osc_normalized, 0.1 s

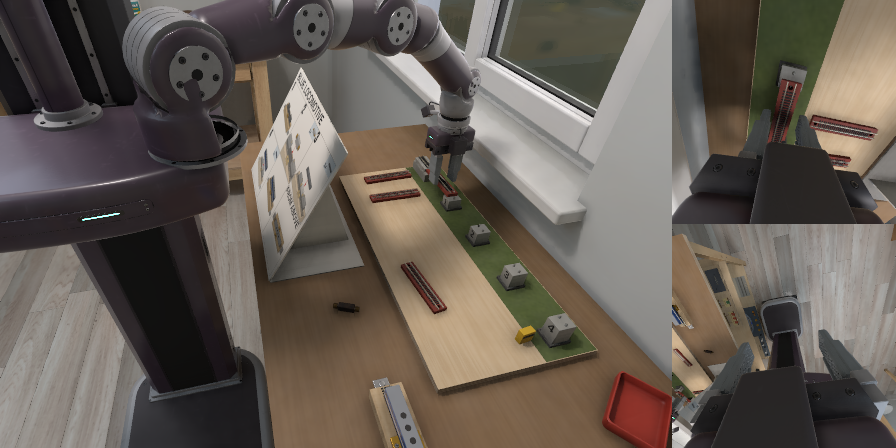R 342 -66 384, 0 0 -100, 0 -100 0, 94. L -144 698 63, 4 0 -100, 4 -100 0, 38. Base. Camera 575 257 576, -75 19 -64, 24 97 1

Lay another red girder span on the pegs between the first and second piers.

[0.000, 0.000, 0.000, 0.000, 0.000, 0.000, -1.00, -0.041, -0.042, 0.017, -0.005, 0.005, 0.166, 0.20, 0.000, 0.000, 0.000]
